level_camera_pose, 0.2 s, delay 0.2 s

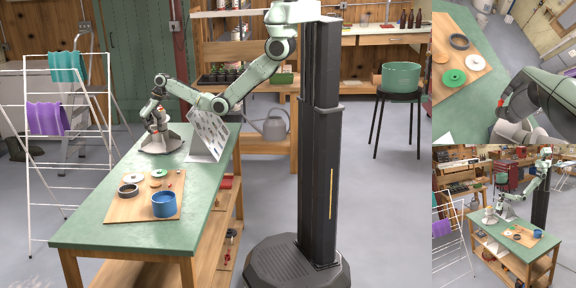R -376 793 2109, 19 98 8, -94 21 -29, 11, tips 20 34 149, 21 75 151, 8 54 78, -13 50 69. Base. Camera 982, -3 39 92, 100 7 0
R406698777519598508406521471011t500500500i500500500m500500500r500500500 B500500500

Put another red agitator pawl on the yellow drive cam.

R401685800511599503402510516000t501507499i501494498m500499501
